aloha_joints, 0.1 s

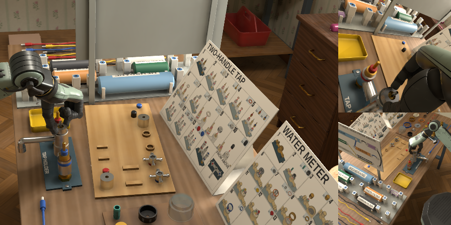R joints -5 -5 122 27 -91 -43, 457 139 134, 0 0 -100, 58 81 0, 14, tips 19 32 148, 20 78 150, 8 53 86, -13 49 76. Torso joints 757. Base. Camera 620 -978 929, 10 83 -55, 99 -6 9
[-0.087, -0.089, 2.131, 0.474, -1.585, -0.742, 0.12, 0.019, 0.032, 0.148, 0.020, 0.078, 0.150, 0.008, 0.053, 0.086, -0.013, 0.049, 0.076, 0.757, 0.000, 0.000, 0.000]

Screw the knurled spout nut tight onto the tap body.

[-0.147, -0.145, 2.185, 0.330, -1.480, -0.501, 0.00, 0.021, 0.047, 0.145, 0.023, 0.063, 0.145, 0.008, 0.053, 0.082, -0.013, 0.049, 0.073, 0.757, 0.000, 0.000, 0.000]
